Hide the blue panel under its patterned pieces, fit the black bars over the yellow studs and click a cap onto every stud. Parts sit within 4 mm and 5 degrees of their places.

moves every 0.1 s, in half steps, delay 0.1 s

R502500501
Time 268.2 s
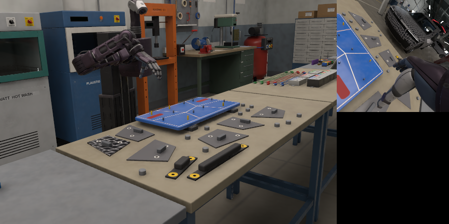C515 R476552606500600500591500459081t513490603i518589604m503590605r489590602l476588586e396538629

hold
Ri501500500r500491501l500498501
Rm501500500r500464495l502480506
Ri502500500m502500500r502446473l505455497
Rr502456456l506448473
Rl503467461
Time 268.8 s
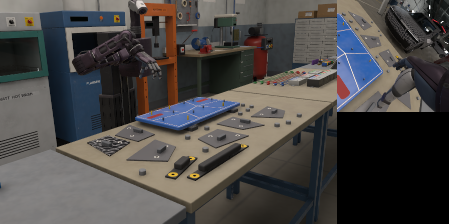C515 R476552606500600500591500459081t513490603i519589604m505590605r490543588l479554589e396538629

Rl502489470
Rl500500486
Rr500501496l501500495
Rl500501497
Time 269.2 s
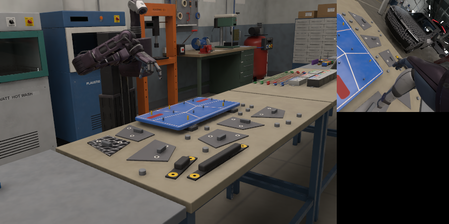C515 R476552606500600500591500459081t513489603i520589604m505590605r491533559l482532552e396538629

R506502505500498500500r500501497
R512506507503494500500
R519512508506490499500
R526518509508488499500e515504492
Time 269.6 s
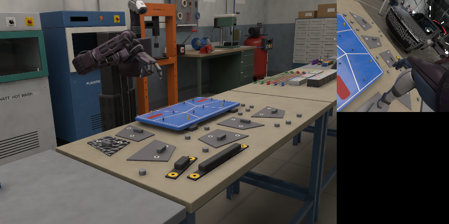C515 R477553607500600501592500460081t513489603i520589604m505590605r491534556l482533550e397538629

R531522513511486499500e519506490
R537526515511482499500e523506488
R540528518511480499500e527498486
R543532517514478499500e524496486
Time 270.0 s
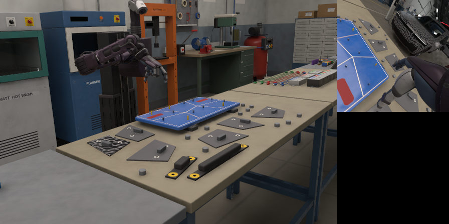C515 R483557609500600508595502470081t513489603i520589604m505590605r491534556l482533550e401538627

R543534517514480499500e527494486
R543534515514480499500e526492488
R539534512513482497500e529486487
R536534507510484498500e526484491
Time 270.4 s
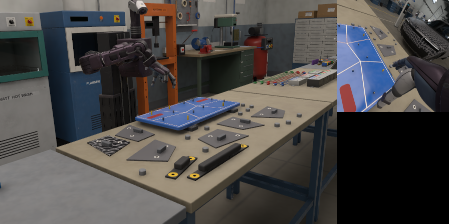C515 R491564612499598518599504485081t513489603i520589604m505590605r491534556l482533550e406537623

R528536500508488499500
R522534492507492498500
R515534482
R506532471501502498500e515480494
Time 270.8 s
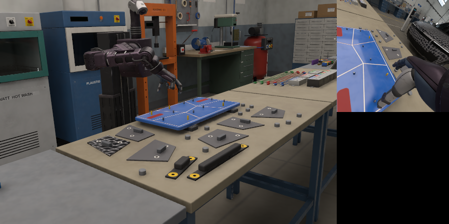C515 R498572612498597525600503495081t513489603i520589604m505590605r491534556l482533550e413532621

R496530461500506500500e510486498
R487526450494508501500e503500500
R476524441492512501500e492518504
R466518435490516499500
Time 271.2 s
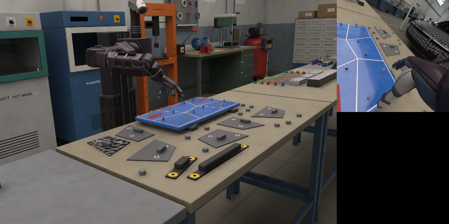C515 R497578604499597524600503492081t513489603i520589604m505590605r491534556l482533550e414530620

R457514430487518500500
R450510429486518501500e479572516
R444506430485520503500
R441506430485520503500
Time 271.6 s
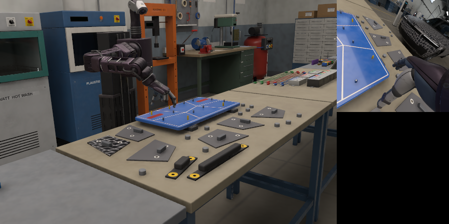C515 R488581590501599516598502480081t513489603i520589604m505590605r491534556l482533550e409537622

R439506436485520503500
R441500446486518504500
R445496454487516503500
R453496463489512504500
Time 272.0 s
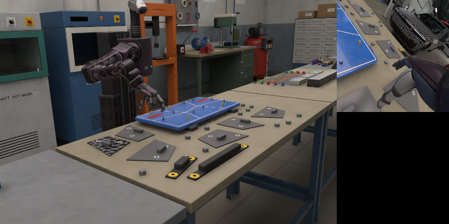C515 R475582575501600506594501465081t513489603i520589604m505590605r491534556l482533550e406549626

R465496473490510502500e506540508
R477498484e496512505
R490498494497504500500e493492499
Re491482498
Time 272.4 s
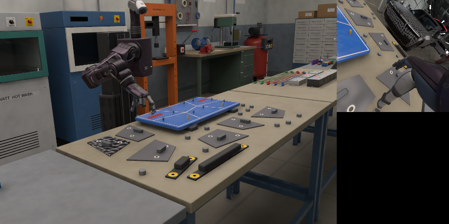C515 R468582570501600501592499460081t513489603i520589604m505590605r491534556l482533550e406553627

hold
hold
R502500501
hold
hold
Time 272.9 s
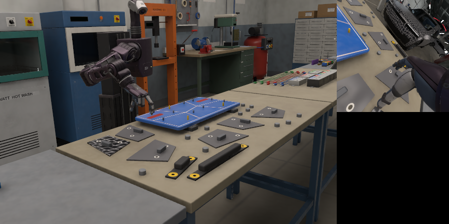C515 R468581569500600500591500459081t513489603i520589604m505590605r491534556l482533550e404551627

hold
hold
hold
hold
R502498504
hold
hold
R500500503
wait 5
B506496500
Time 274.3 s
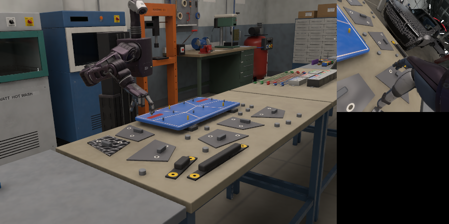C515 R468581569500600500591500459081t513489603i520589604m505590605r491534556l482533550e404551627

B517489499
B530481497
B540475497
B547470497
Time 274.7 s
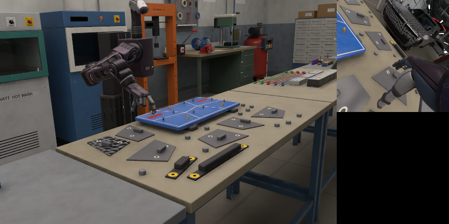C515 R472581561501600500591499458081t513489603i520589604m505590605r491534556l482533550e411551616

B550468497
B548470496
B542474497
B531480498
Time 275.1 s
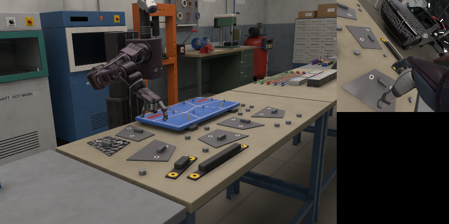C515 R483582542500600500591500458081t513489603i520589604m505590605r491534556l482533550e420551601

B519487498
hold
hold
hold
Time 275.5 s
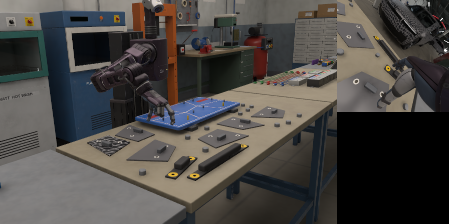C515 R488582532500600500590500457081t513489603i520589604m505590605r491534556l482533550e425552592

hold
hold
hold
hold
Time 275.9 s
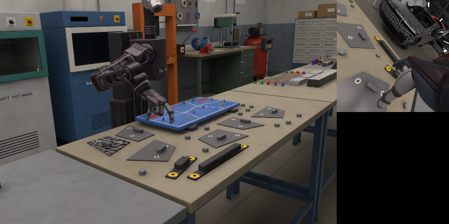C515 R487582533500600500590500457081t513489603i520589604m505590605r491534556l482533550e425551592

hold
R500500503
R502512501e500512500
R502530501e500530500
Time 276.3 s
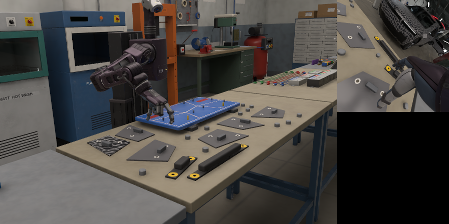C515 R487581533500600500590500457081t513489603i520589604m505590605r491534556l482533550e425551592

R500544503e500544500
R500548503e500548500
R500544503e501546498
R502532501e501536498
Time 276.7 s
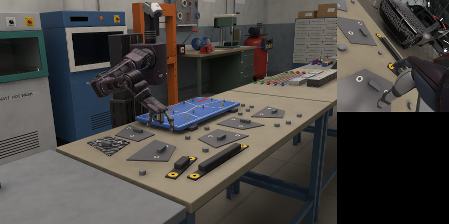C515 R487591533500600500590500457081t513489603i520589604m505590605r491534556l482533550e425562592

R502514501
hold
hold
hold
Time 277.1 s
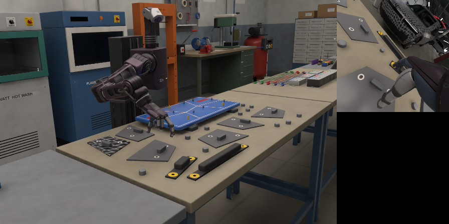C515 R487594533500600500590500457081t513489603i520589604m505590605r491534556l482533550e425564592

hold
R502522501t500511501i500486501m500488500
R500546500t500512501i500485501
R500564500t500513501i500487500m500488500
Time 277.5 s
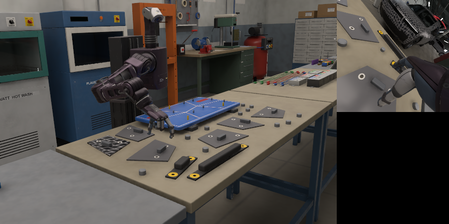C515 R487597533500600500590500457075t513495604i520581606m505583605r491534556l482533550e425564592

R500566500t500512500i500490500m500488500
R502558501t500512500i500488500m500488500
R502540501t500512500i500488500m500488500
R500522503t500511500i500495500m500489500
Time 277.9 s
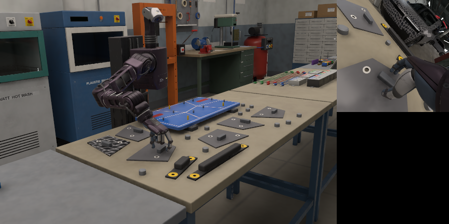C515 R487609532500600500590500457044t513510605i520566606m505568605r491534556l482533550e426569593

Rt500503500i500494500m500495500
Rt500503500i500495500m500495500
Rt500504500i500494500m500495500
Rt500505500i500494500m500495500
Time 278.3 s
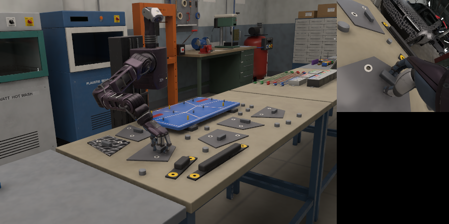C515 R487611533500600500590500457031t512515605i520557606m505559605r491534556l482533550e426570594

Rt500506500i500494500m500495500
Rt500507500i500494500m500494500
Rt500507500i500499500m500494500
Rt500508499m500494499
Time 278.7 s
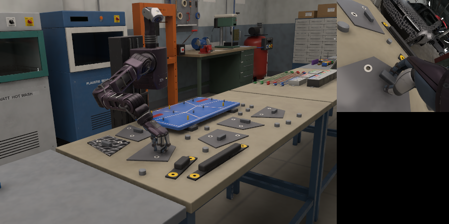C515 R487611532500600500590500457021t512519605i520553606m505553606r491534556l482533550e426569594

Rt500508499m500500499
Rt500507499
Rt500506500
Rt501503499i500496499m500496499
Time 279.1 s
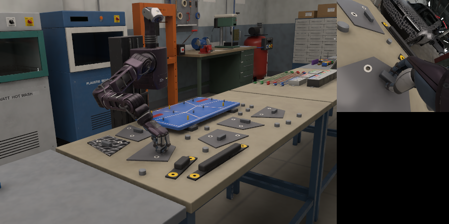C515 R487611533501600500590499457017t512525605i520554606m505554605r491534556l482533550e426570594

Rt501508498i499493498m500493498r500500498l501500498
Rt501512496i499491497m500491497
Rr500500497
Rt501513496m499492497l501500498e509518502
Rr500500498e519540508
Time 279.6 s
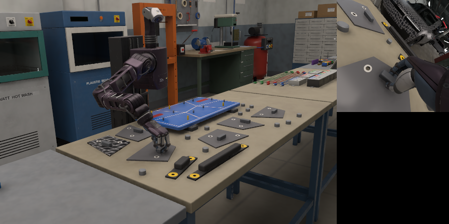C515 R487611532500600500590500457014t512526604i520552605m506552605r491534554l482533548e426570594

Rr500500498l500500498e530556511
Re537558512
Rr500500498l500500498e542554511
Re547548509
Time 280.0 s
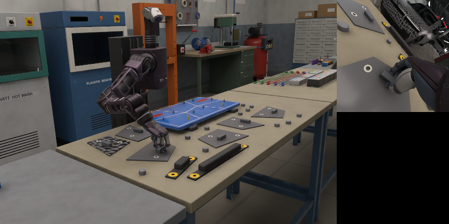C515 R487611533500600500590500457013t512525604i520552605m505551605r492534551l482533546e433581596

R502494501r500500498l500501498
R502480501
R500454503499498502500e484468485
R502426507500496500500r500501498l500501499e472442477
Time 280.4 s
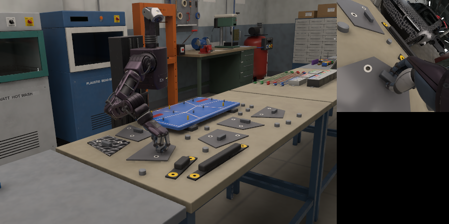C515 R487609532500600500590500457013t512525604i520551605m505551605r492533549l482534544e435583596

R507416513500492500500e469430475
R517422524500484500500e475430477
R528440535500474500500e481438482
R536460544500466500500e487444484
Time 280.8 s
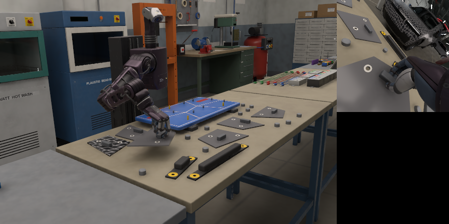C515 R489595535500600500593500463013t512525604i520551605m505551605r492534548l482535543e430572592

R543476555500456500500r500501499e493450487
R548490564502450501500e499458489
R551496571503446500500
R551498574501444498500
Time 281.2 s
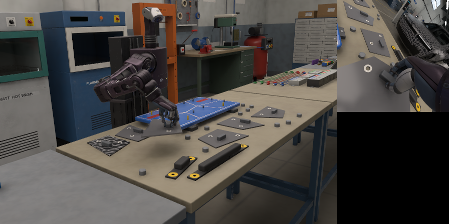C515 R497589545499600500600501491013t512525604i520551605m505551605r492535547l482535543e429562590

R550498576500444497500
R547498579500444500500
R542498575500448500500
R533498565500454500500e522474489
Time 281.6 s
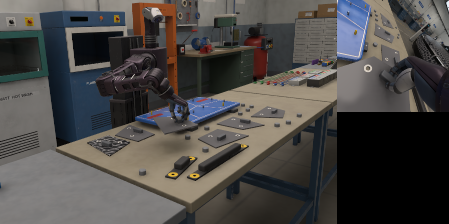C515 R507589560499600500595500530013t512525604i520551605m505551605r492535547l482535543e432555587

R528500558501458498500e532526492
R532500562501456498500e541552494
R538498571500450500500e546526491
R539496580500446500500e547490486
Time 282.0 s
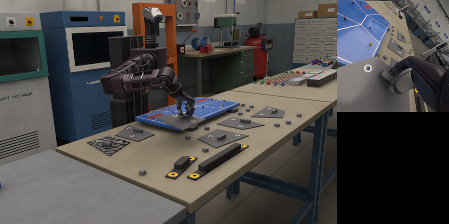C515 R514589573500600500581500558013t512525604i520551605m505551605r492535547l482535543e438555585

R535496584500444500500e541472487
R531498583501444498500e546472488
R529498582501446498500e550470489
R528498584500446500500e557468489
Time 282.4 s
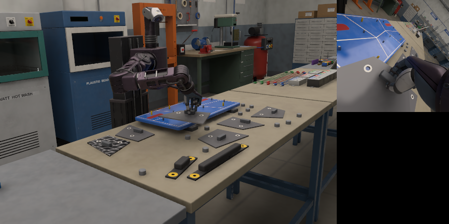C515 R522589591500600500549500587013t512525604i520551605m505551605r492535547l482535543e450551582

R527498585500446500500e565468493
R524498586500446500500e565470496
R522498584500446500500e570472499
R519498585500446500500
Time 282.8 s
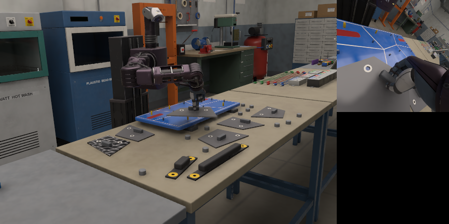C515 R527589606500600500517500599013t512525604i520551605m505551605r492535547l482535543e460546581

R518498586500446500500
R517500588500446500500
R517500588500446500500e583464521
R516502589500446500500e590466528
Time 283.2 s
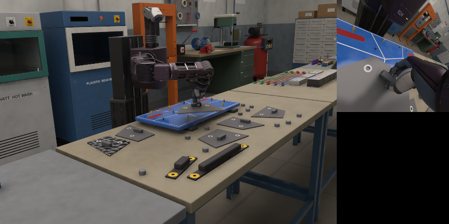C515 R531589623500600500478500598013t512525604i520551605m505551605r492535547l482535543e476542582

R514504591500446500500e592478535
R512506591500448500500e590484541
R512510591500450500500e590476551
R509510579501456498500e578472553
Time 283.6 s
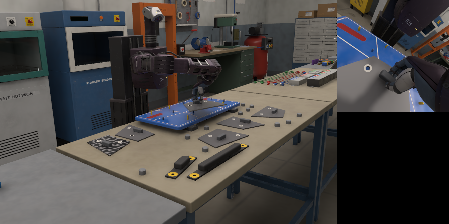C515 R534590641500600500443500582013t512525604i520551605m505551605r492535547l482535543e495537589

R506510563501464498500e562474547
R503506538500478500500t501514495r500501500e537484530
Re514496511
R499498504
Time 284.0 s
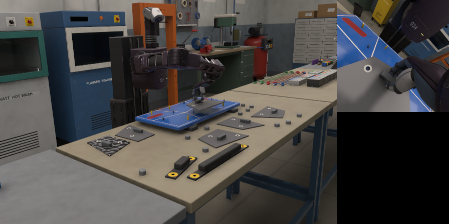C515 R535593654500600500424500565013t512525604i520551605m505551605r492535547l482535543e508532598

hold
hold
hold
R497508503500500497500e499492502
R496516505e500492503
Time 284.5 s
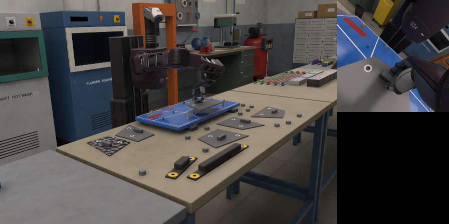C515 R535593654500600500424500565013t512525604i520551605m505551605r492536547l482535543e509532599

R496522505500500497500e502498501
R497522503e505498504
R499524502
R500522503
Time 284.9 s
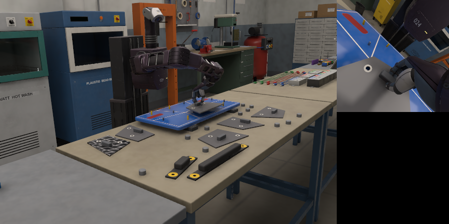C515 R535597654501600500424501565013t512525604i520551605m505551605r492536547l482535543e509531599

R500520503
R499518502
R499512502
hold
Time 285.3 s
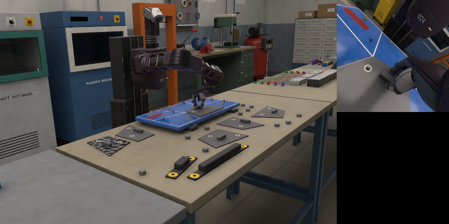C515 R535602654501600500424501565013t512525604i520551605m505551605r492536547l482535543e510534600

hold
Rt501507498i499497499m500497499
Rt500501500i500500501m500499500
Rt500498500i500502500m500502500
Rt500496500i500505500m500505500
hold
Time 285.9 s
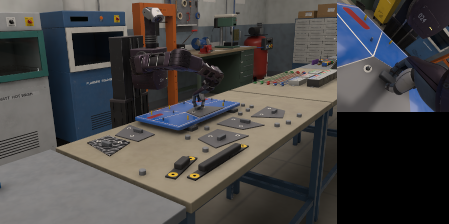C515 R535602654501600500424501565016t512523604i520552605m505552605r492536547l482535543e510534600

Rt500497500
Rt500497500i501504500m500503500
Rt500497500
R499490502t500493500i501509500m500508500r500500501l500499503
R500468503t501492501i500509501m500509501r500498505
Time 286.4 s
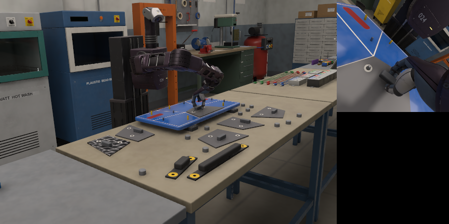C515 R535602654501600500424501565023t512521604i520556604m505556605r492536547l482535543e510534600

R503454500500502500500t501496501i499506501m500505501r500499504l500498505
R509454495500508500500t501500500i499501500m500501500r500497504e488472496
R524462486500522500500t500502500i500498500r500498503l501499503
R540470476500536500500i500498500m500499500r500499503
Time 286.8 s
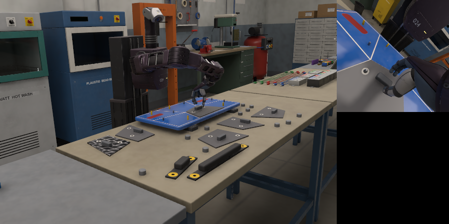C515 R536595654502600500425501567037t513515605i520564605m505563605r492534551l482533548e509530599

R553480466500548500500l501500501
R561490459500556500500l500500501e488502490
R565498457500558500500r500501501e491502492
R565498457500560500500e492502494
